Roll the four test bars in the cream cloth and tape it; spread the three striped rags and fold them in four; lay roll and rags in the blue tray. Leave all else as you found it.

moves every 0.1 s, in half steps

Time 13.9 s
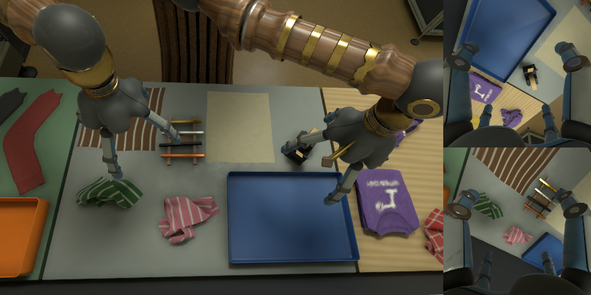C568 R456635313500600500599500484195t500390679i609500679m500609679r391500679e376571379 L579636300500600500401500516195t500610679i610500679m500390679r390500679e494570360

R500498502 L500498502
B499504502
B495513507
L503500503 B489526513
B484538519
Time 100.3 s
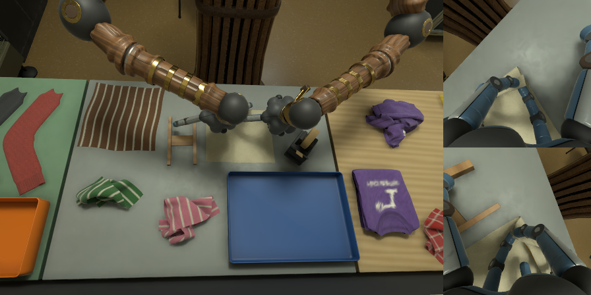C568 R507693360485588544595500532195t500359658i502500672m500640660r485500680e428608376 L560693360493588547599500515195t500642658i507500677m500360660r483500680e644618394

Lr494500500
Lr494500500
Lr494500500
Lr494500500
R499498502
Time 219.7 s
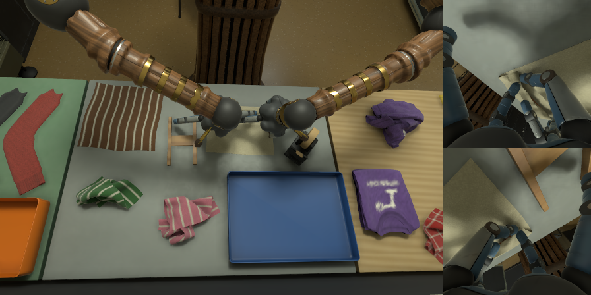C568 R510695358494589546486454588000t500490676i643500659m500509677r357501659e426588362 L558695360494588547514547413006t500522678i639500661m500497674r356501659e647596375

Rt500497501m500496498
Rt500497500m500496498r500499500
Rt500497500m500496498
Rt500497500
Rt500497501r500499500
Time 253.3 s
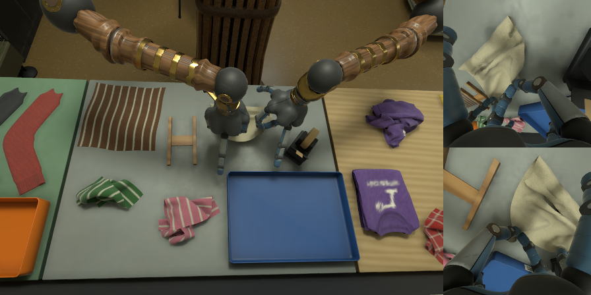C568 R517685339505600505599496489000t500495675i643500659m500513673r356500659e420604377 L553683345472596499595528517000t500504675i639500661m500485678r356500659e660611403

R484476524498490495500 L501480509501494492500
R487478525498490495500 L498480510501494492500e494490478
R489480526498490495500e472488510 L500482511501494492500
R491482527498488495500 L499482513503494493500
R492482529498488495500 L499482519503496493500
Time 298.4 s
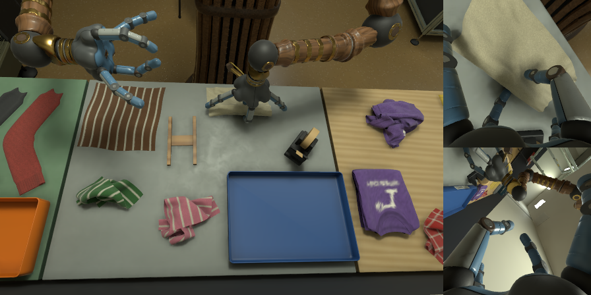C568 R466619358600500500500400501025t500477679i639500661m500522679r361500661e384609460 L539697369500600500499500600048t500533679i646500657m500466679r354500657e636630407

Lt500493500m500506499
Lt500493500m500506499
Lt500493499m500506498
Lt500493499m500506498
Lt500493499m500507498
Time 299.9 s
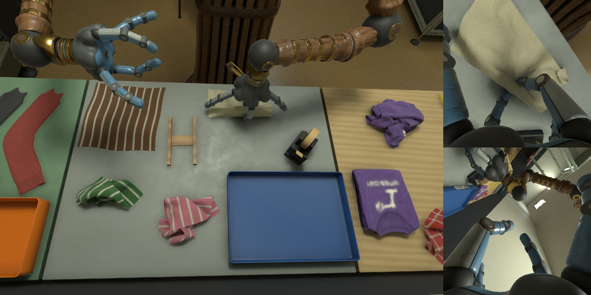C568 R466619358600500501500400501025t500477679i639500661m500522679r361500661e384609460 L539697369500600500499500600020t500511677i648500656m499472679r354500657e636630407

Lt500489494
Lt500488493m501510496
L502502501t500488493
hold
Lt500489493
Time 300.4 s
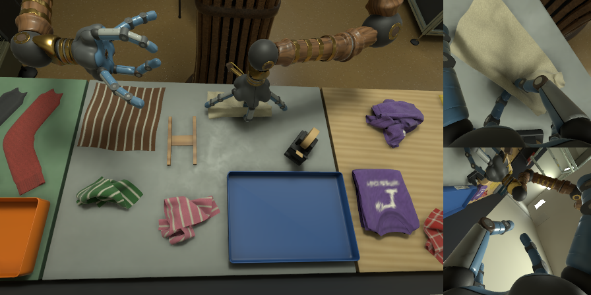C568 R466619358600500501500400501025t500477679i639500661m500522679r361500661e385609460 L539696369500600500499500600016t500506675i648500656m500470679r354500657e636630407

Lt500489493
Lt500490494
Lt500490494
Lt500490494
hold
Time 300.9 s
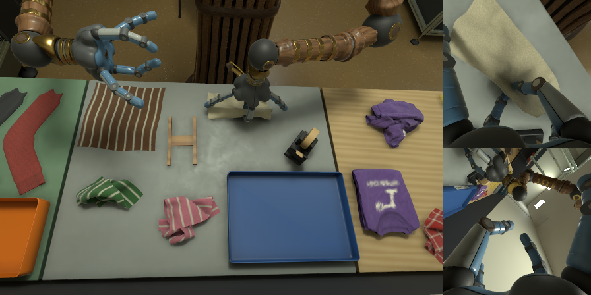C568 R466619358600500500500400501025t500477679i639500661m500522679r361500661e385609460 L539696369500600500499500600011t500499671i648500656m500469680r354500657e636630407

hold
hold
hold
hold
hold
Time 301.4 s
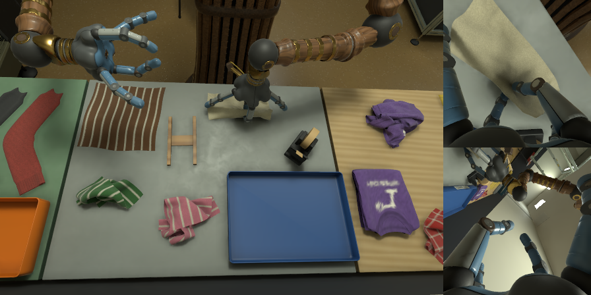C568 R466619358600500501500400501025t500477679i639500661m500522679r361500661e385609460 L539696369500600500499500600010t500498671i648500656m500468680r354500657e636630407

hold
R501508503495500502500
R500518506490498504500e500500496 L501504503
R499528508484498508500 L501502503
R499534508481498509500 L501500503
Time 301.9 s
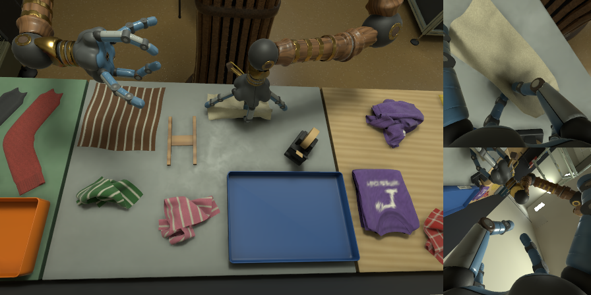C568 R466622358600502501502400506025t500477679i639500661m500522679r361500661e385609461 L539696369500600500499500600010t500497670i648500656m499467680r354500657e636630407

R501538509480498511500 L501498503
R501542509477498514500e504504502 L501496503
R500544511477498514500e503502503 L501494503
R500544511477498514500e506506507 L501492503
R500542511477498514500e504504506 L502492501m501513495
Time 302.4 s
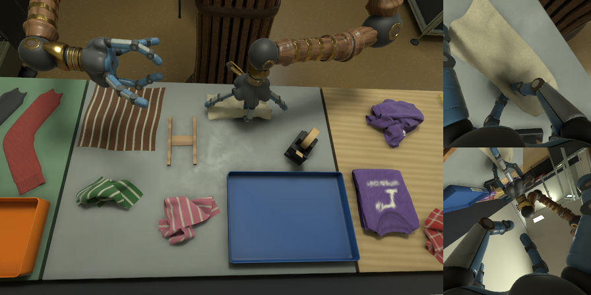C568 R465636360599515501514405529025t500477679i639500661m500522679r361500661e387611463 L539695369500600500499500600010t500497670i648500656m500468681r354500657e636630407

R502540510479498513500e493492501 L502492501
R504540510480496511500e481478494 L502490501m501512495
R505540509480494511500e475470487 L501488503m501511495
R507542509479494513500e474468485 L503486503t500495496
R509542510479494513500e476470486 L503484503
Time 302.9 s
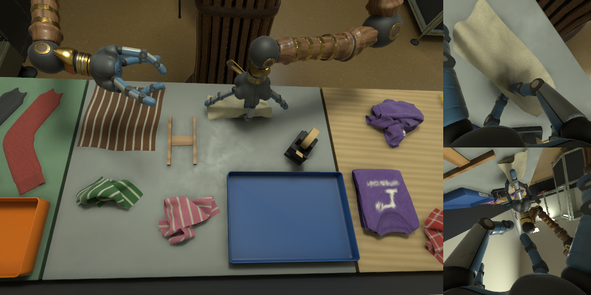C568 R466648362597525501521415548025t500477679i639500661m500522679r361500661e383606462 L539693369500600500499500600006t500496670i648500656m500470680r354500657e636630406

R511542511479494513500e479476487 L502482501498500499500
R511542511479494513500e490488492 L502478501
R513540510480494511500e501502498 L501478503
R513538510481494509500 L501480503
R511534509483496510500 L501482503
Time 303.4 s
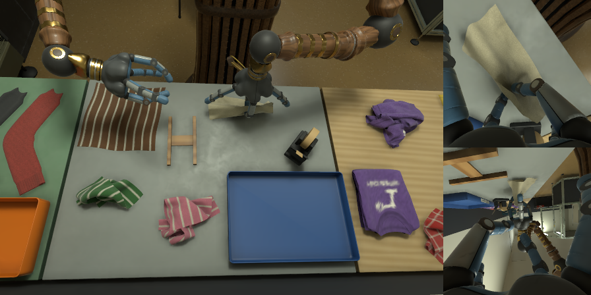C568 R469660364594535502526428564025t500477679i639500661m500522679r361500661e382605461 L539689369501600500499500600006t500495669i648500656m500470680r354500657e636629405

R510530506487496510500 L502482501
R510524506490496509500 L502486501
R508516506491498505500 L502490501
R505508504 L501492503
hold
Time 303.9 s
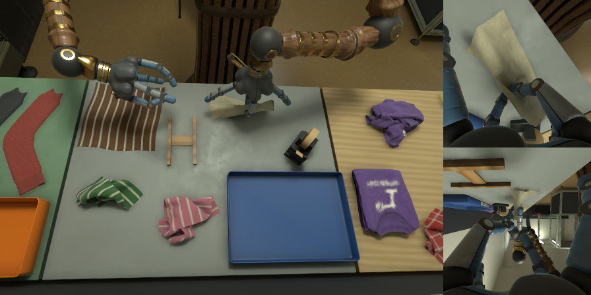C568 R470666365592540500528435571025t500477679i639500661m500522679r361500661e383607462 L539686369501600500500500600006t500495669i648500656m500470680r354500657e635629405

hold
hold
L504496502
hold
hold
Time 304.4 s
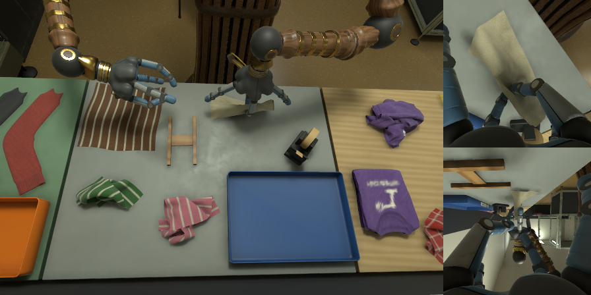C568 R470666365592540500528435571025t500477679i639500661m500522679r361500661e383607462 L539686369501600500499500600006t500495669i648500656m500470680r354500657e635629405

hold
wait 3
R507500503498500504500 L502500501
R513500505500500506500e492490492 L501502503
R517500505500500506500e484480487 L501506503
R520500504499500508500e480474481 L501508503
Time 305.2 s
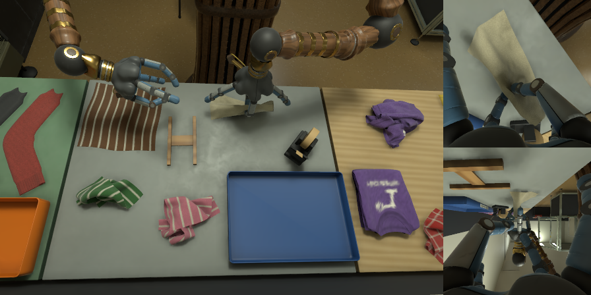C568 R472666366590543500530437571025t500477679i639500661m500522679r361500661e381604461 L539688369501600500499500600005t500495669i648500656m500470680r354500657e635629405

R522502505500500511500e479472478 L503510503
R524502506501500513500e478470476 L503510503
R526502506499500513500e481476477 L501512503
R527502507499500513500e487482479 L501512503
R526502506499500513500e490484478 L501512503
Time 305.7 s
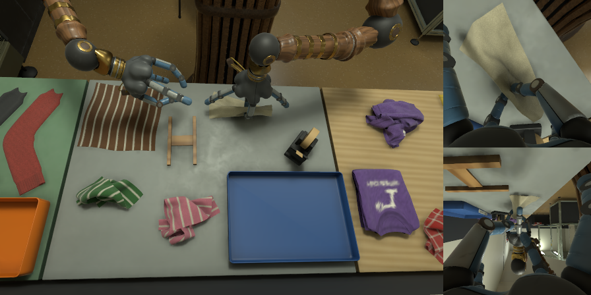C568 R478668366586552501536440571025t500477679i639500661m500522679r361500661e376598455 L539691369501600500499500600005t500495669i648500656m501470680r354500657e636630406

R524502506500500511500e490484478 L503512503
R524502505500500511500 L500510504
R519502506498500510500 L501508503
R517500505499500508500 L501506503
R514500504 L503506503t500496496
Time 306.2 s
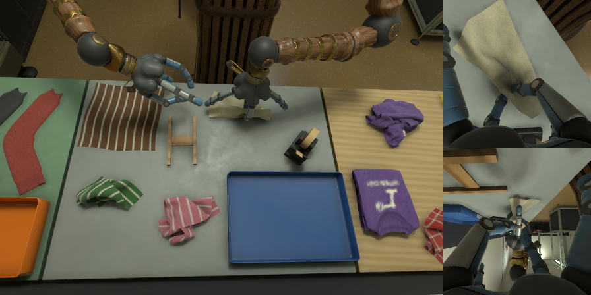C568 R484669367580560501542444571025t500477679i639500661m500522679r361500661e374594450 L539695369500600500500500600005t500495669i648500656m501470680r354500657e636630407

hold
hold
hold
hold
hold
R502498501499500502500
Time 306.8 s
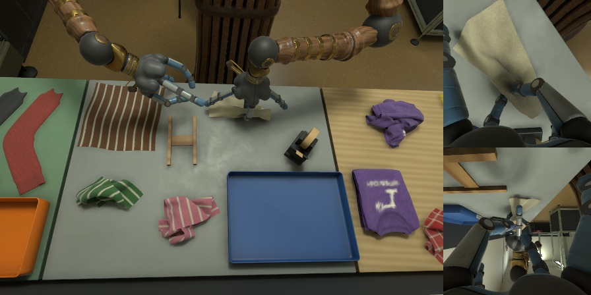C568 R484669367579561501542444571025t500477679i639500661m500522679r361500661e374594450 L539695369500600499500501600005t500494668i648500656m501470679r354500657e636630407

hold
hold
R501498503
hold
hold
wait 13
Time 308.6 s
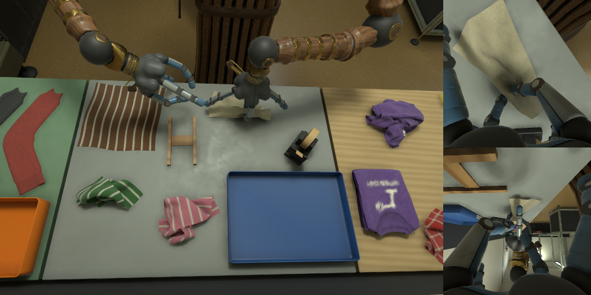C568 R484669367579561500543445571025t500477679i639500661m500522679r361500661e374594450 L539695370500600499500501600005t500494668i648500656m501470679r354500657e636630407

Lt500496497
hold
hold
hold
hold
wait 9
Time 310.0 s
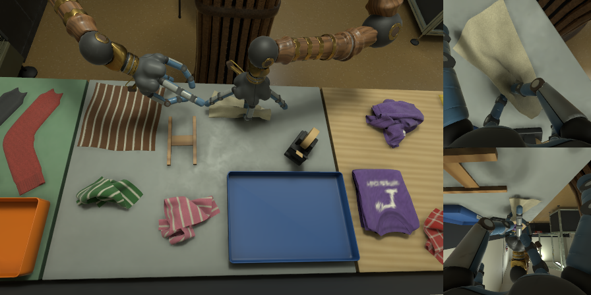C568 R484669367579561500543445571025t500477679i639500661m500522679r361500661e374594450 L539695370500600499500501600005t500494668i648500656m501470679r354500657e636630407

hold
hold
hold
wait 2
L502496501
L502492501
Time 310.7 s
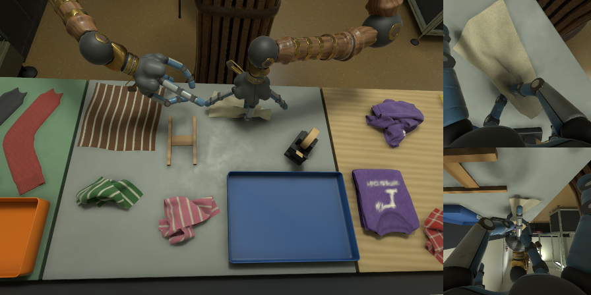C568 R484669367579561500543445571025t500477679i639500661m500522679r361500661e374594450 L539695369500600499500501600004t500494668i648500656m501470679r354500657e636630407

L502492501
hold
hold
hold
Lt500511508m499496500
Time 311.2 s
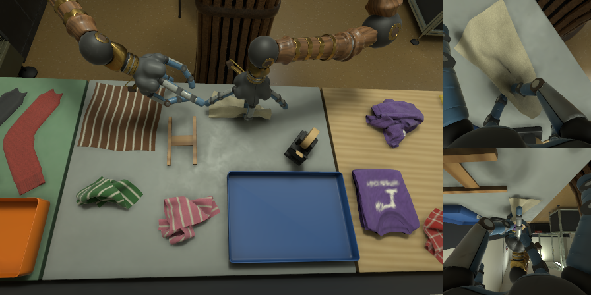C568 R484669367579561500543445571025t500477679i639500661m500522679r361500661e374594450 L539694369501600500499500600005t500495668i648500656m501470679r354500657e636630406

hold
Lt500510507
Lt500505503m500496499
Lm500496500
hold
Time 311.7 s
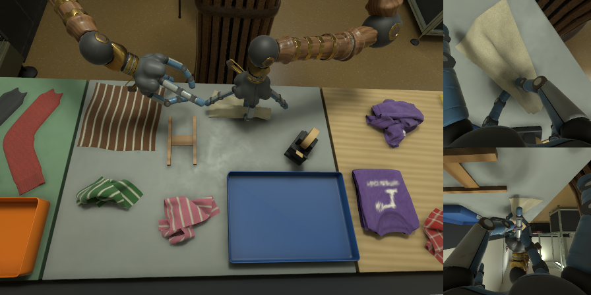C568 R484669367579561500543445571025t500477679i639500661m500522679r361500661e374594450 L539694369500600500499500600024t500508677i648500656m500465679r354500657e636630406

L501502503
hold
Lm500499500
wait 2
L504492502
L504484502
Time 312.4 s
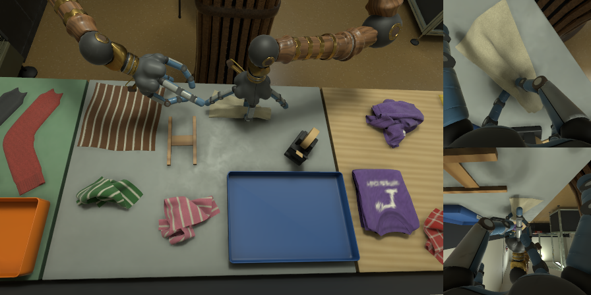C568 R484669367579561500543445571025t500477679i639500661m500522679r361500661e374594450 L539693369501600500499500600025t500508677i648500656m500463679r354500657e636630406

L502478501e500494489
L501476503
L503474503
L506474502
L513472501500496500500
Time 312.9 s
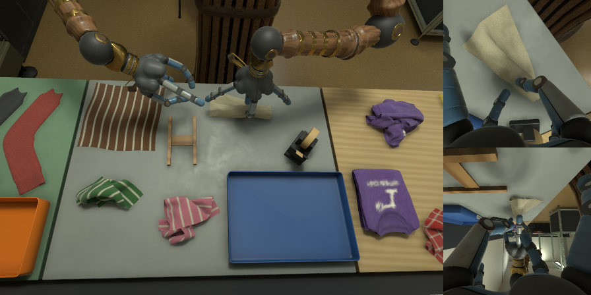C568 R484669367579561500543444571025t500477679i639500661m500522679r361500661e374594450 L540686369500600500499500600025t500508677i648500656m500463679r354500657e636629405

L524474504500490500500
L541472506500488500500
L556472506500488500500e549474501
L563472505500490500500i499500500e563456489
L563476505503492499500e558462500
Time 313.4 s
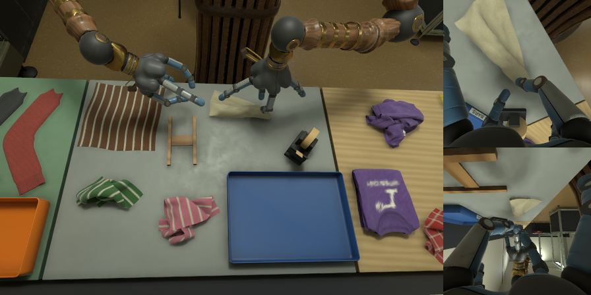C568 R484669368579561500543445571025t500477679i639500661m500522679r361500661e374594450 L551680370500600499490501599025t500508677i647500656m500463679r354500657e647624406

L554480505503492499500i499500501e543478516
L542486504i497500502e532486517
L524492506500498500500e516492509
Li498500501
Li498500501
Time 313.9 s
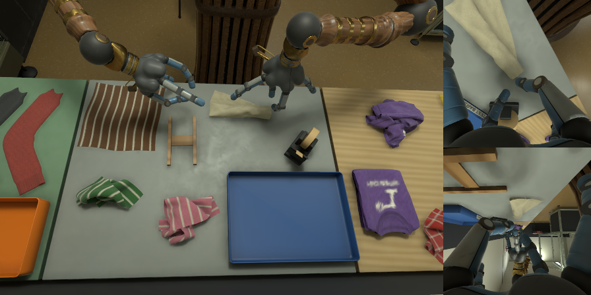C568 R484669368579561500543445571025t500477679i639500661m500522679r361500661e374594450 L560677371500600500486500599025t500508677i642500659m500463679r354500657e655620410

Li498500501
Lt500505500m500504501
hold
Lt500505500
L502498501t500505500m500504501
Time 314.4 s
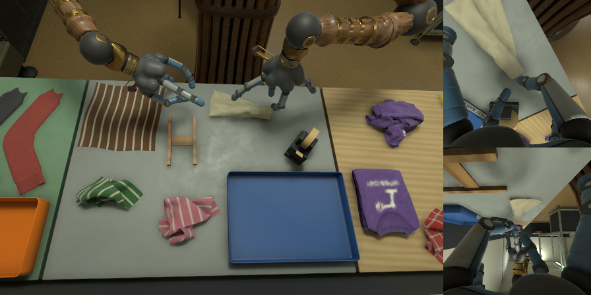C568 R484669367579561500543445571025t500477679i639500661m500522679r361500661e374594450 L560677371500600500486500599027t500513677i640500661m500466680r354500657e655620410

Lt500505500m500504500
Lt500506500m500505499
Lt500507501m500506498
Lt500507502m500506499
hold
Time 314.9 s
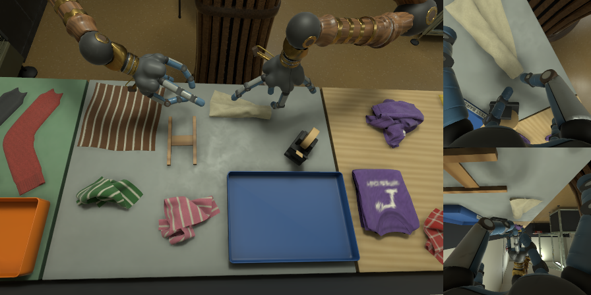C568 R484669367579561500543445571025t500477679i639500661m500522679r361500661e374594450 L560676371500600500486500599030t500523678i640500661m500473679r354500657e655620410

hold
hold
hold
R506500502498498506500 L501500503
R509500504494494508500 L502502505499498502500
R514500504490490513500 L502504505
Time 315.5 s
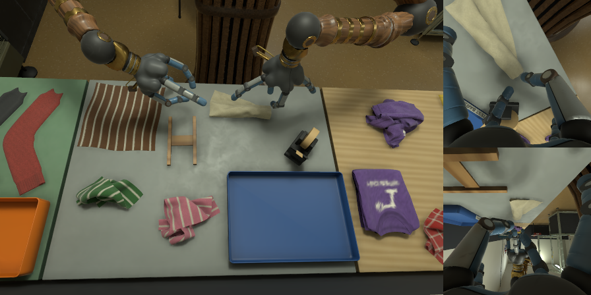C568 R485670368577564501543447573025t500477679i639500661m500522679r361500661e373592448 L559677371500600500485500599029t500525679i640500661m500475679r354500657e655620410

R516500504489488517500 L503504503500498504500
R517502505488486519500 L502504505
R521504507487484521500 L502504505498500504500
R521504507486482522500 L502506505498498506500
R523504507486482524500 L502506505500498506500
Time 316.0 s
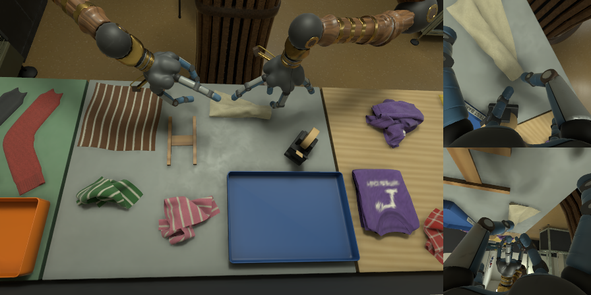C568 R489671368566575503540462583025t500477679i639500661m500522679r361500661e372587435 L559678372497600499484500599029t500525679i640500661m500475679r354500657e657620413

R525506508486482524500 L501506507500498506500
R525506508484484524500 L501506507
R525506508484484522500 L502506505498498504500
R523506507486484522500 L502506505498498506500
R524508505487480521500 L502506505
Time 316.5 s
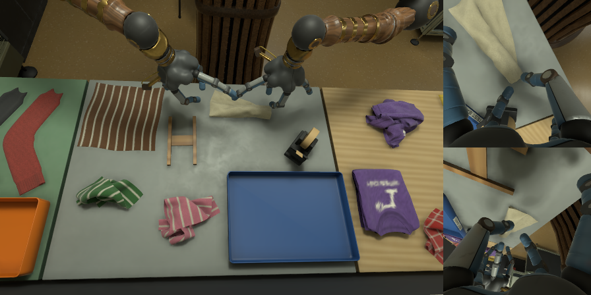C568 R494674370546589500531484594025t500477679i639500661m500522679r361500661e375585420 L559680373492600498482500598029t500525679i640500661m500475679r354500657e659620417

R526510506490478520500 L501506503
R527512507490476520500 L501506503498500499500
R527514507490474520500 L500506504
R528516510490474520500 L500506506497500501500
R530518510489474521500 L500506504497500501500i501500499
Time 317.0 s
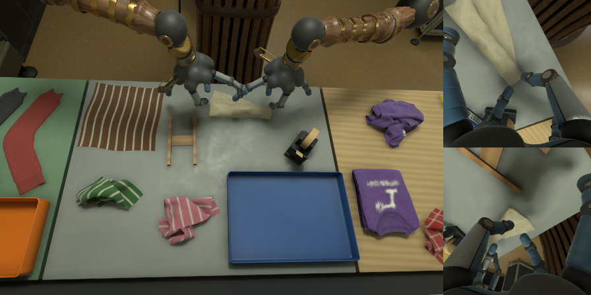C568 R501677371530596500511497599025t500477679i639500661m500522679r362496661e383586401 L560683374492600497482502598029t500525679i634501665m500475679r354500657e660620419

R533522514489472521500 L497504503497500501500
R532524516490470524500r498505499 L496502498i507497495
R532522517491470522500r497505499 L495500496499496502500i507495495
R531520519491470522500r496505498 L492498494i507494496
R528520522490472524500r495505497 Li506494496
